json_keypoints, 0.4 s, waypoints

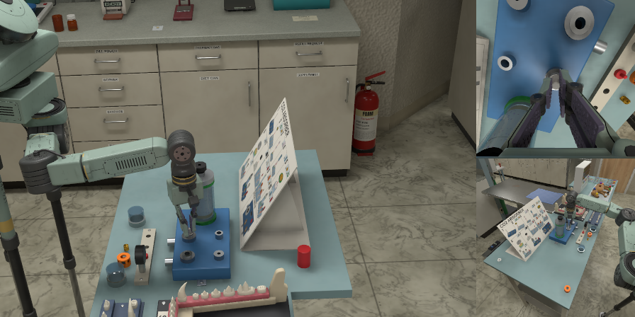R 736 -211 82, 0 1 -100, -81 -58 0, 10. Base. Camera 1231 -1505 1090, -23 83 -50, 97 24 -3
{"arm": {"points": [736.4, -211.4, 201.9, 748.3, -202.0, 82.0, 724.2, -219.2, 81.9]}, "base": [0.0, 0.0, 0.000]}

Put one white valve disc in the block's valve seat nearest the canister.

{"arm": {"points": [736.4, -211.5, 198.7, 748.0, -202.2, 78.8, 724.6, -218.9, 78.7]}, "base": [-0.1, -0.2, 0.000]}
